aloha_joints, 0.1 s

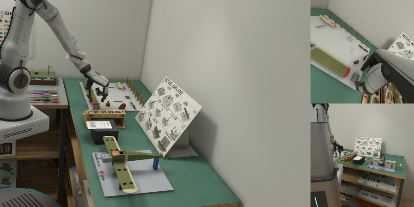R joints -6 7 135 -79 25 95, 554 -5 67, 1 0 -100, 87 -49 1, 27, tips 22 32 177, 21 100 178, 9 62 105, -14 57 94, -30 55 85. Torso joints 485. Base. Camera -599 -1291 793, 74 56 -38, 64 -75 16
[-0.113, 0.115, 2.349, -1.373, 0.439, 1.651, 0.20, 0.022, 0.032, 0.177, 0.021, 0.100, 0.178, 0.009, 0.062, 0.105, -0.014, 0.057, 0.094, -0.030, 0.055, 0.085, 0.485, 0.000, 0.000, 0.000]

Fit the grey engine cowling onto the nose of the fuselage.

[-0.114, 0.127, 2.343, -1.374, 0.443, 1.655, 0.20, 0.022, 0.032, 0.177, 0.021, 0.100, 0.178, 0.008, 0.061, 0.105, -0.014, 0.057, 0.094, -0.030, 0.056, 0.085, 0.485, 0.000, 0.000, 0.000]
